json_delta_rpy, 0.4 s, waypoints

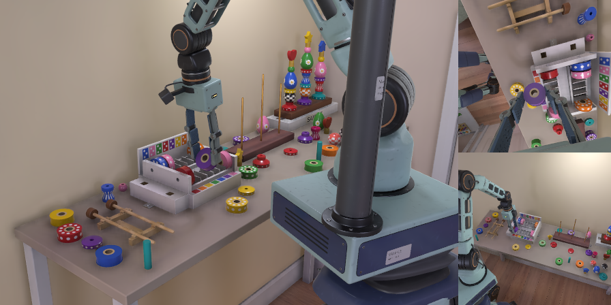R 447 125 137, 5 -13 -99, 93 38 0, 51. Base. Camera -613 630 591, 82 -44 -36, -47 -88 1

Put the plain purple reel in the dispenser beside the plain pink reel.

{"arm": {"position": {"x": 57.1, "y": -41.0, "z": 7.7}, "rotation": {"roll": -26.9, "pitch": -10.2, "yaw": 2.3}, "grip": 0.33}, "base": {"forward": -0.2, "left": -0.3, "turn_left": 0.0}}
